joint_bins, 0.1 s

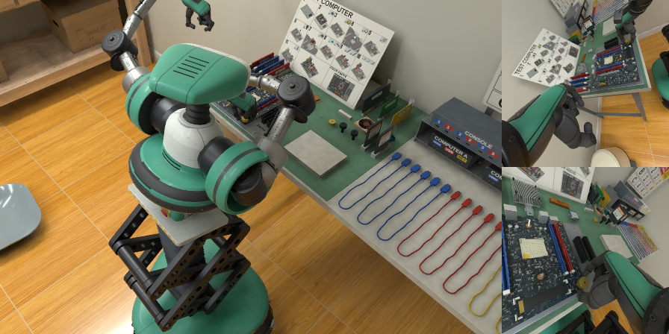R joints 123 -13 -96 97 90 -112 153, 364 125 886, 1 1 -100, 67 -74 0, 17, tips 12 24 124, 16 70 126, 6 44 66, -10 41 58, -22 41 52. L joints 134 85 -94 75 121 -100 -60, 458 498 1022, 0 0 -100, -50 87 0, 22, tips 17 -21 106, 17 -72 108, 6 -44 74, -10 -41 66, -21 -39 59. Torso joints 148. Base. Camera -407 -819 1964, 43 51 -74, 76 -65 -1

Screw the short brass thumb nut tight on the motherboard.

128 129 128 128 128 128 125 52 129 128 129 128 128 128 128 128 130 128 128 128 128 127 128 128 128 128 128 128 128 128 59 128 128 128 128 128 128 128 128 128 128 128 128 128 128 128 128 128 128 128
